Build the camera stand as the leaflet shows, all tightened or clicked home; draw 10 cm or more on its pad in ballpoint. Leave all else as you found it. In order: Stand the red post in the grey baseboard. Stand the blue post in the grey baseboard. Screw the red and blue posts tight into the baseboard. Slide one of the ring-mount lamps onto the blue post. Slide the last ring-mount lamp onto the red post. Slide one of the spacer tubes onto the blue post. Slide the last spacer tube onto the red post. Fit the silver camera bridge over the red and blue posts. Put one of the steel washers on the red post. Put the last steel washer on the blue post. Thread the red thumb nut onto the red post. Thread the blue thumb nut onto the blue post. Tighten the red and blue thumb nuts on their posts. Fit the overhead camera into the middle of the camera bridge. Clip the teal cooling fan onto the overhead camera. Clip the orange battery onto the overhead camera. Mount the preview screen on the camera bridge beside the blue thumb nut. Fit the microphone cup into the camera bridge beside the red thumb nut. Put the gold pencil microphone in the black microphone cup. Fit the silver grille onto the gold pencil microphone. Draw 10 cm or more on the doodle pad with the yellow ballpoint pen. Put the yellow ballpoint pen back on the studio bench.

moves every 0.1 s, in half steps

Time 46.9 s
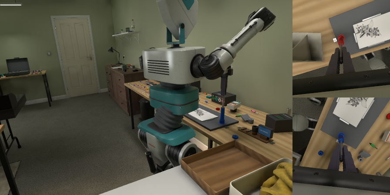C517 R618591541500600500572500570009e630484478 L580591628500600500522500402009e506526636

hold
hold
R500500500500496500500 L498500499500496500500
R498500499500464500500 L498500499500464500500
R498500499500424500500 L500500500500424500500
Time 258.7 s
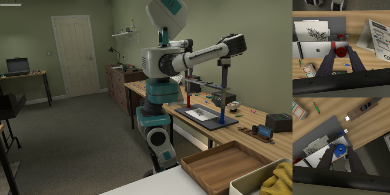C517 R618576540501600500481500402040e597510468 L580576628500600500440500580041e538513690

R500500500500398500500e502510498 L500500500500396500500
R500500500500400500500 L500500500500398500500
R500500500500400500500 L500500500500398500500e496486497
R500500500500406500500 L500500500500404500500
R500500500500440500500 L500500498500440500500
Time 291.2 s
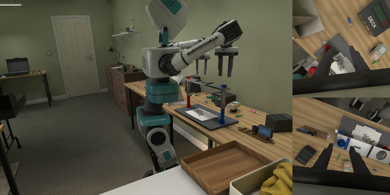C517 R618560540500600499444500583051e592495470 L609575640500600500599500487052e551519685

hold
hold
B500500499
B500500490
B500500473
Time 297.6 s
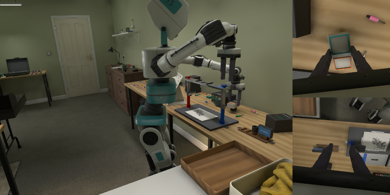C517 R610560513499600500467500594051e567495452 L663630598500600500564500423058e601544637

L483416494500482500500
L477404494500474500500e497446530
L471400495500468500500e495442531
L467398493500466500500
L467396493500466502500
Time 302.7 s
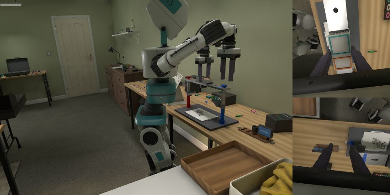C517 R610560513499600500467500594051e567495452 L599576584500600500592500540058e589511659

hold
hold
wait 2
L500500500500500500520
hold
hold
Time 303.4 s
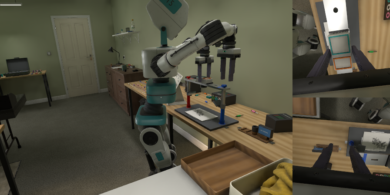C517 R610560513499600500467500594051e567495452 L599576584500600500592500540076e589511659

hold
hold
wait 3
L500480500500500500491
L500458502
L503450510
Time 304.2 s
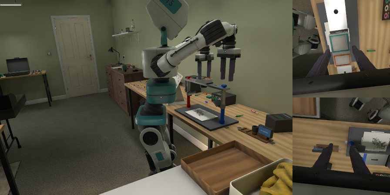C517 R610560513499600500467500594051e567495452 L599570585500600500592500540069e589509659

L508454521
L523470552
L536486579
L541494594
L542494596e455518553
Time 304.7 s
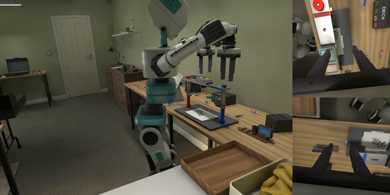C517 R610560513499600500467500594051e567495452 L607564603500600499592501540069e581512669

L539496595e454514547
L541496594
L542498596
L542498596
L542498596
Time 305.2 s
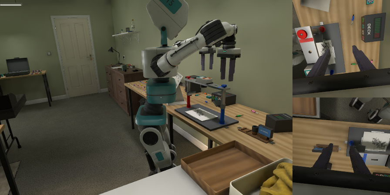C517 R610560513499600500467500594051e567495452 L618563629499600499592501540069e569517680

L541500594502498500500
L541502594
L543502594
L541504592
L539510589e496500502
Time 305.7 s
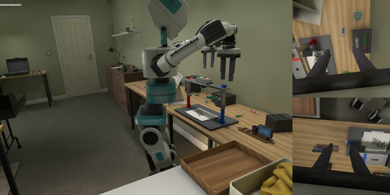C517 R610560513499600500467500594051e567495452 L628563653499600499591501541069e565520684

L536526579e496502502
L533542569
L528562558
L521578548
L518588540
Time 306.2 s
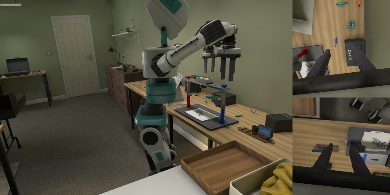C517 R610560513499600500467500594051e567495452 L637579672499600500591501541069e564523684

L518592536
L516596537
L515596535
L517594534
L517594534
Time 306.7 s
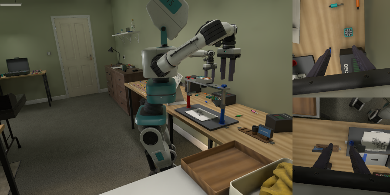C517 R610560513499600500467500594051e567495452 L641606682499600500591501541069e567531684

L516596537e523520488
L516596537e524528482
L517590534e528536477
L513586531e531538473
L513566525
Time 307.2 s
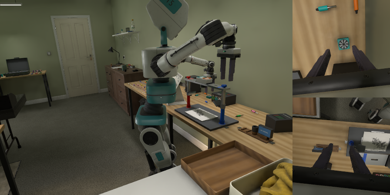C517 R610560513499600500467500594051e567495452 L645631691499600500591501541069e575539678

L508544517
L503522508
L502506502
hold
hold
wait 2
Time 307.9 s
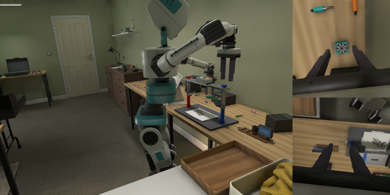C517 R610560513499600500467500594051e567495452 L646635693500600500591500541069e577543675

L500512500
L502526502
L502532502
L502530500500498500500
L500524500
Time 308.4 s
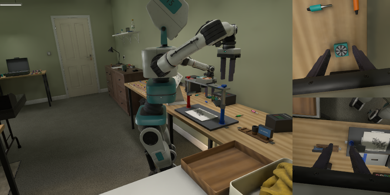C517 R610560513499600500467500594051e567495452 L646641693500600500591500542069e580547672

L500520500
L500512500
hold
hold
hold
L500500502500500500460
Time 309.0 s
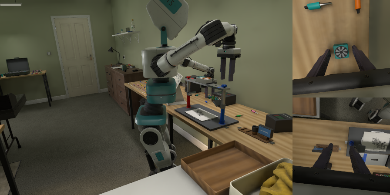C517 R610560513499600500467500594051e567495452 L647644693500600500591500542069e580548671

L500500502500500500460
L500500500500500500460
hold
hold
L500500500500500500460
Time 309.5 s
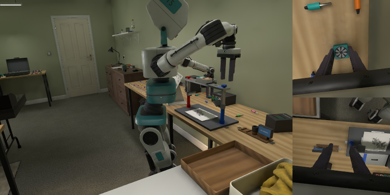C517 R610560513499600500467500594051e567495452 L647644693500600500591500542042e580548671

L500500500500500500490
L500500500500500500490
L500500500500500500490
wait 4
L500478500
L500456498
L493436489
L488424477
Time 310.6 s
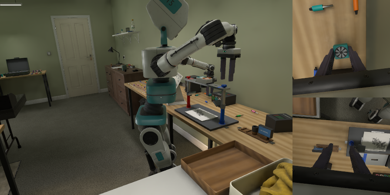C517 R610560513499600500467500594051e567495452 L646635692500600500591500542042e577543675

L485412467
L482406462500502500500
L480404460
L480404460
L480404458
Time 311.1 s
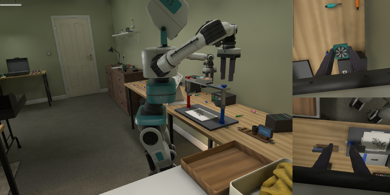C517 R610560513499600500467500594051e567495452 L641610682501600501591499541042e566532684

L480404458
L480404460e488472505
L480406460e492474503
L480406460e494476501
L480406458e500478498
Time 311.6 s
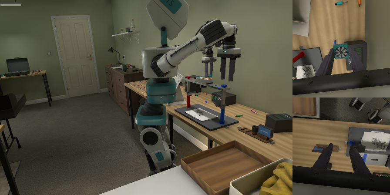C517 R610560513499600500467500594051e567495452 L636583671501600501591499541042e562525686

L479410454e504478496
L477422450e505476493
L472438440498502502500
L467456431
L462474419
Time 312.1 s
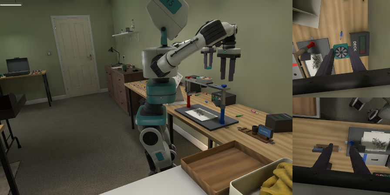C517 R610560513499600500467500594051e567495452 L628564656500600500591500540042e563520685

L457488412500500500500
L455496406
L454500404
L454502404e519484486
L452502404498502502500
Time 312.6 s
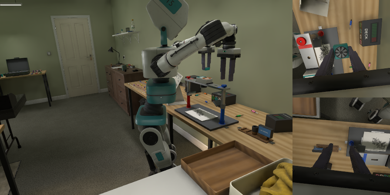C517 R610560513499600500467500594051e567495452 L616562631501600501591499540042e567517682

L452500402
L454500402
L454500402
L454500402e542470456
L457500406
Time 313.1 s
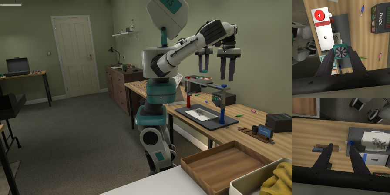C517 R610560513499600500467500594051e567495452 L603562604500600501592499540042e578511672

L460502416
L470508439
L485514465498502500500
L494510484
L500504496498500500500
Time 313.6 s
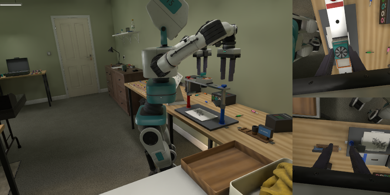C517 R610560513499600500467500594051e567495452 L596564590500600501592500539042e585507663

L500500500
hold
hold
L500502502
L500506502500498500500
L500510502
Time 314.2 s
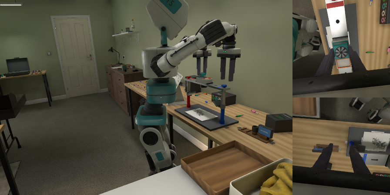C517 R610560513499600500467500594051e567495452 L596565590500600500592500540042e584508664

L500510500
L500508500
L500508500
L500510500
L500510500
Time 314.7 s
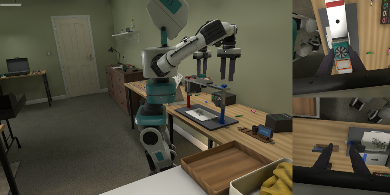C517 R610560513499600500467500594051e567495452 L596568590500600500592500540042e585509664

L500508500
L500500500
hold
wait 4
L500506500
L500512500
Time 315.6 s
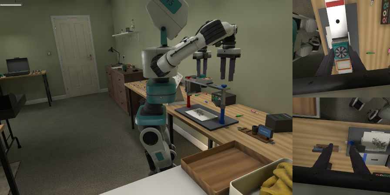C517 R610560513499600500467500594051e567495452 L596568590500600500592500540042e585509664

L502518500
L502522500
L500524500
hold
hold
L500526502
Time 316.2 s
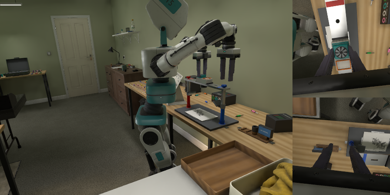C517 R609560513500600500467500594051e567495452 L596568590501600500592499540042e585509664

L500528502
hold
hold
L500518500
L500510500
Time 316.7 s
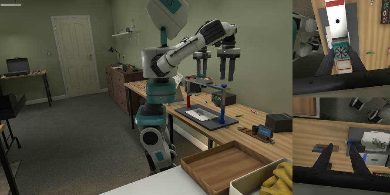C517 R609560513499600500467500594051e567495452 L596568590500600500592500540042e585510664

L500500502
L500494500
L500492500
hold
hold
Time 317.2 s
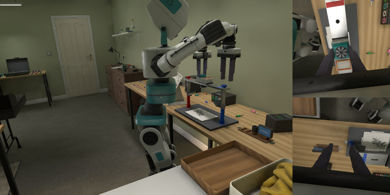C517 R610560513499600500467500594051e567495452 L596567590500600501592500540042e585509664

hold
L500500500500500500521
L500504500
hold
hold
hold
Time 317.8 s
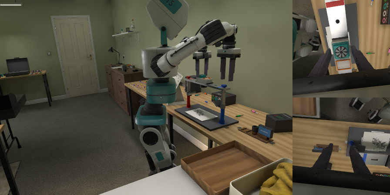C517 R610560513499600500467500594051e567495452 L596568590500600501592500540063e585510664

hold
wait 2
L500482500
L500462500
L500444500
L500436500
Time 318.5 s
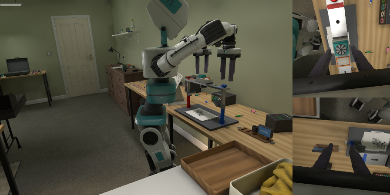C517 R610560513499600500467500594051e567495452 L596560590500600500592500540063e584507663

L500444500
L500458500
L500478500
hold
hold
hold
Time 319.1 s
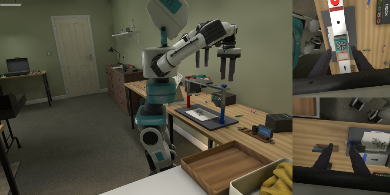C517 R610560513499600500467500594051e567495452 L596551590500600501592500540063e584503661

B498500495
B496500487
B493500478
B490500469
R498500498 B487501460
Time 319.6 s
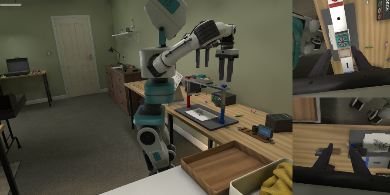C517 R604560507499600500473500596051e557495449 L595551585500600501594500534063e587503657

B484501453
L500500498 B482501446
B480501439
R499500498 B478501433
B477501428
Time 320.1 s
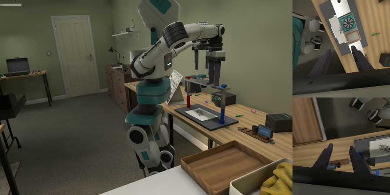C517 R581560490499600500495500600051e522495443 L589551568500600501599500513063e597503639

L498498501 B476502425
Le495492504 B474502422
L500500500 B474502420
B474502419
B474502420
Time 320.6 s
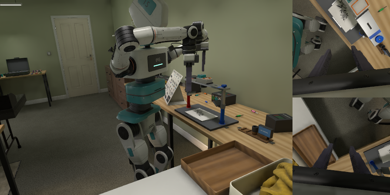C517 R547560476499600500521500598051e474495447 L576551549500600501599500486063e603502613

R500500500 B474502422
B475502424
B477502427
B478501432
B480501438
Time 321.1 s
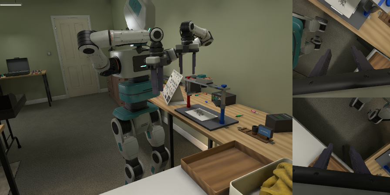C517 R505560472500600500551500586051e431495465 L556551532500600501590500456063e602502588

R502500501 B482501444
B484501451
L502500501 B486500459
B489500467
B492500475
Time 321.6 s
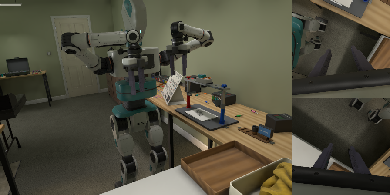C517 R482560475500600500565500576051e407495482 L542551526501600501581500441063e597502572

R503500499 B495500484
L504502502
B497500499
B492500500
B485500500
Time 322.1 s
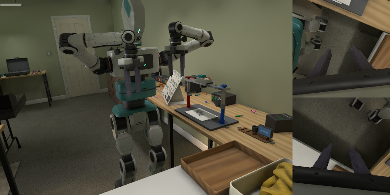C517 R478560477499600501567500574051e404495486 L540551526500600501579500438063e596502572

B478500500
L499498502 B471500500
B465500500
B460500500
B455500500
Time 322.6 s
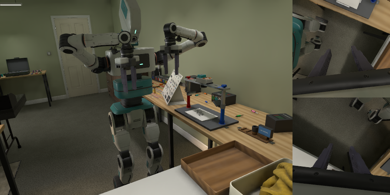C517 R472560493499600501567500574051e397495501 L533551541500600501579500438063e589502587

B450500500
B445500500
B441500500
B438500500
B435500500
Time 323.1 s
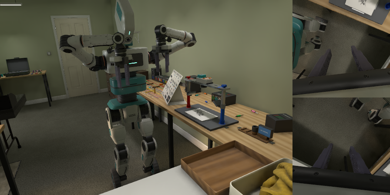C517 R461560518499600500567500574051e385495530 L522551567500600501579500438063e577502615

B432500499
B430500499
B429500500
B429500500
B428500500
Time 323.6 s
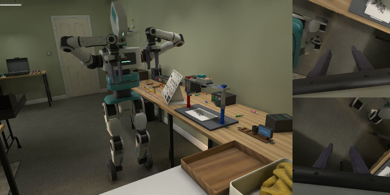C517 R444560557499600500568500574051e370495565 L506551605500600500579500438063e562502651

B428500500
B430500500
B432500500
B434500500
B436500500
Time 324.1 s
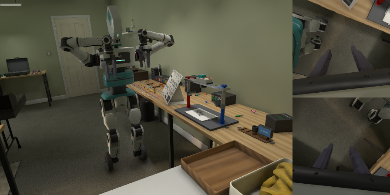C517 R429560592499600500568500574051e355495601 L491551641500600500579500438063e547502686

B439500500
B443500500
B448500500
B453500500
B458500500
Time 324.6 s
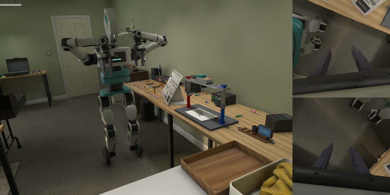C517 R418560618499600500568500574051e343495629 L480551667500600500579500438063e536502714

B464500500
B470500500
B476500500
B482500500
B488500500
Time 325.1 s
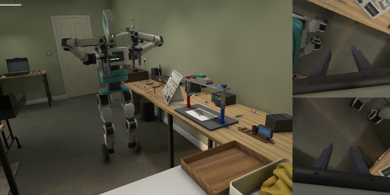C517 R411560635499600500568500574051e337495643 L473551683500600500579500438063e530502729

B494500500
B499500503
B501500511
B500500520
R504500502 B499500529
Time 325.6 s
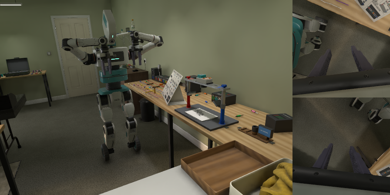C517 R414560636499600500565500576051e340495643 L475551686500600501581500441063e529502734

B500500537
B500500546
L503500499500498500500 B500500553
L501500503 B500500559
B500500565
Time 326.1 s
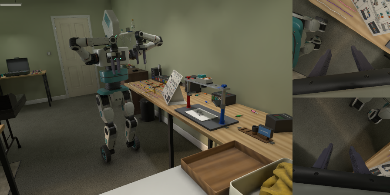C517 R435560640499600500550500586051e360495633 L484551701500600500590500457063e530502757

L500500500 B500500570
R502500501 B500500574
B500500577
B500500579
B500500581
